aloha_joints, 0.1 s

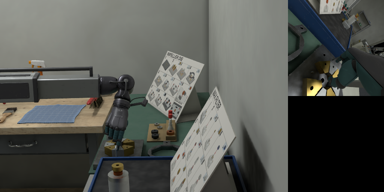R joints 27 87 207 -35 -103 93, 575 -381 966, -15 13 -98, -61 -79 -1, 29, tips 15 17 122, 15 86 123, 6 36 86, -8 30 76, -18 32 68. Torso joints 700. Base. Camera -109 -1662 1573, 51 81 -28, 84 -54 -4
[0.468, 1.522, 0.207, -0.604, -1.802, 1.632, 0.31, 0.015, 0.017, 0.122, 0.015, 0.086, 0.123, 0.006, 0.036, 0.086, -0.008, 0.030, 0.076, -0.018, 0.032, 0.068, 0.700, 0.000, 0.000, 0.000]

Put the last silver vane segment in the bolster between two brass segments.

[0.429, 1.561, 0.184, -0.638, -1.751, 1.522, 0.30, 0.015, 0.017, 0.122, 0.015, 0.083, 0.124, 0.007, 0.036, 0.086, -0.009, 0.031, 0.078, -0.018, 0.033, 0.069, 0.700, 0.000, 0.000, 0.000]
